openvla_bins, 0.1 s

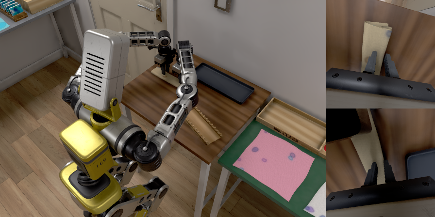R 101 -149 1433, 2 66 75, 67 -57 47, 17. L 13 -204 1486, 4 66 75, 68 -57 47, 21. Base. Camera 1004, -3 -66 -75

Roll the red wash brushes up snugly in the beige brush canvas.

133 124 131 136 134 123 28 133 124 130 136 133 123 28 128 128 128
